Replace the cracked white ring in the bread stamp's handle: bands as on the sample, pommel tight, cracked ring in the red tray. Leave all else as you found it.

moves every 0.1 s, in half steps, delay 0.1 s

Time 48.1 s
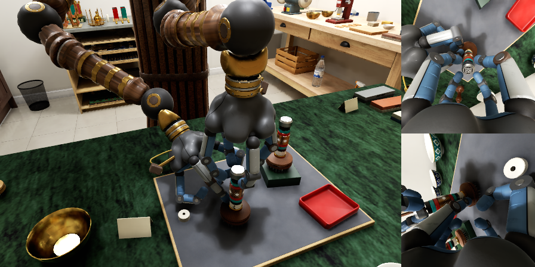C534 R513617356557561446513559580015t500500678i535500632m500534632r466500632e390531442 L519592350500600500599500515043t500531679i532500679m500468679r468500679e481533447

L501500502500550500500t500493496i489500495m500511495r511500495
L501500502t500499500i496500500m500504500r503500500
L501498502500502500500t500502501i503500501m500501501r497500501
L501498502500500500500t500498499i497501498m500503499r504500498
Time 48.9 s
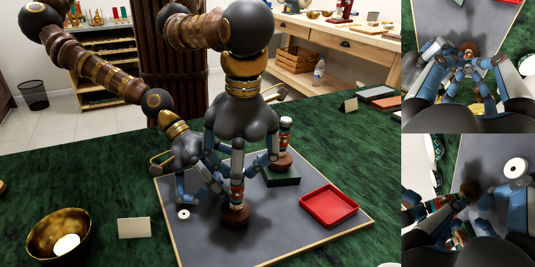C534 R513617356558561446513559580015t500500679i535500632m500534632r466500632e390532442 L518592350500600500600500499027t500525677i522500676m501478676r476499677e482534447

L499498503500406500500e493478492
Rt500498501 L501498502500404500500i484499491r517502491
Rt500499500 L500498500500404500500e495474491
L498498501500406500500e492468490
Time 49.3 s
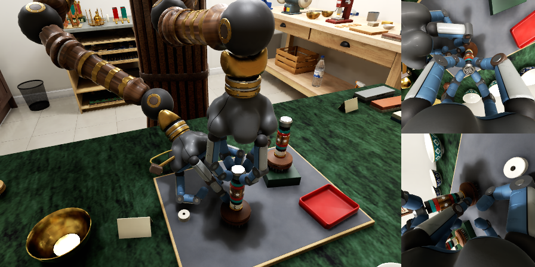C534 R513617356558561446513559580014t500500679i535500632m500534632r466500632e390532442 L518592350500600500580500559027t500525677i522500676m501478676r476499677e479531447

L499500503500406500500
L499498503500404500500
L501500502500404500500e501480491
L500500500500406500500
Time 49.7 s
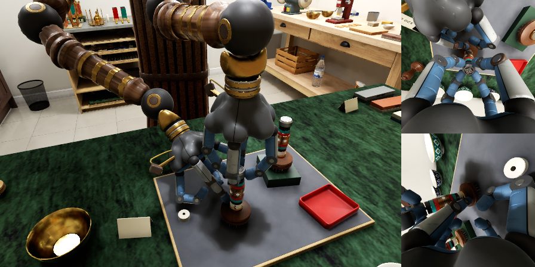C534 R513617356558561446513559580015t500499679i535500632m500534632r466500632e390532442 L518592350500600500519500598027t500524677i522499676m500478676r476499677e477526446

L500500500501406502500
Rt500500499 L501500502498404501500e503482490
L501500502498404501500
Rt500501499 L499500503500406500500
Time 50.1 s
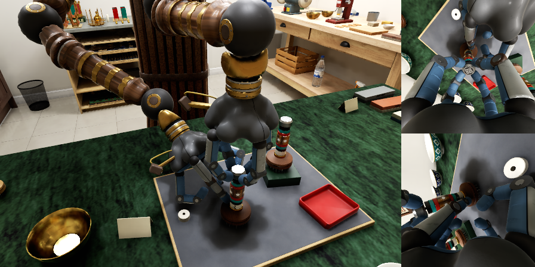C534 R513617356558561446513559580015t500499679i535500632m500534632r466500632e390532442 L519592349500600500448500585027t500524677i522499676m500478676r476499677e475522445

L501500502500406500500m498515492
L501500502500404500500e505484492
Rt500502499 L501500502500404500500
L499500503498406501500
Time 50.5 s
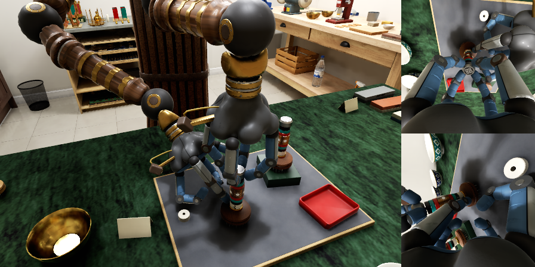C534 R513617356558561446513559580016t500499679i535500632m500534632r466500632e390532442 L519592349500600500404500528027t500524677i522499676m500478676r476499677e475519445

Rt500503499 L501500502498406501500e504486494
L501500502500404500500
L499500503500404500500
L499500503500404500500
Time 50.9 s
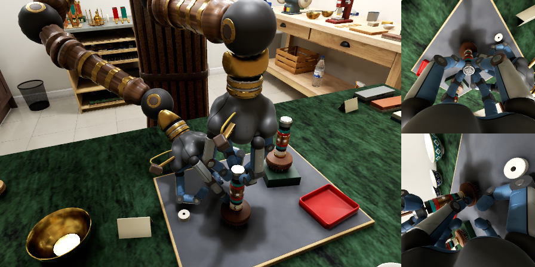C534 R513617355558561446513559580015t500499679i535500632m500534632r466500632e390532442 L519592350500600500410500456027t500524677i522499676m500478676r476500677e474516444

L499500503500406500500e506488493
L499500503498406501500t500491495i487501493m499513493r515501492
L499500503498406501500t500496498i494500497m500506497r506501497e502488495
L499500503500408500500t500501500i501500500m500499500r499500500e505480492
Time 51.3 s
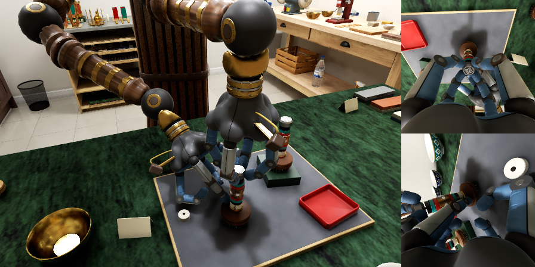C534 R513617355558561445513559580015t500499679i535500632m500534632r466500632e390532442 L519592350500600500463500407027t500524677i522499676m500478676r476500677e473514444

R499506503t500503498 L498500501500426500500t500501500
R500498504 L498500501500464500500t500502500i501500500m499498500r498500500
R500494504 Lt500502500i502500500m499498500r498501500
L501498504500500500500t500503500i502500500m499498500r497501500
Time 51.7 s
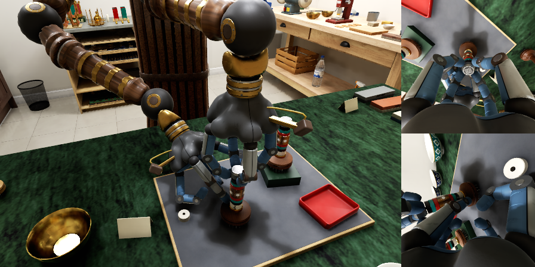C534 R513617356557561446513559580014t500500678i535500632m500534632r466500632e389531442 L519592350500600500514500401031t500526677i525499677m501475677r474499677e472511444

Rt500499501 Lt500502500i502500500m500498500r498500500
Lr499500500
Rt500498501 L499498503t500502501i504500501m500496501r498500501
L501498502500518500500t500503501i505500501m500496501r497500501
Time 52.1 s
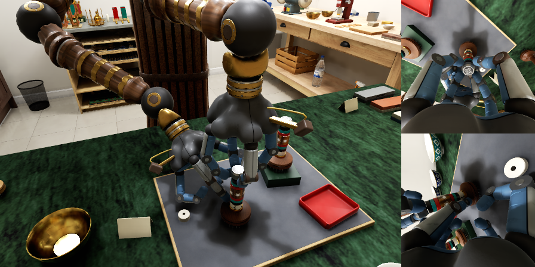C534 R513617356557562446513559580014t500501678i535500632m500534632r466500632e389531441 L519592350500600500515500401036t500529677i527499677m500473677r472500677e472511444

R500498500 L501498502500556500500m500496501
L501498502500584500500t500502501i503501501m500497501r497500501
L501498502499592498500
R501500504 L500498504500592500500
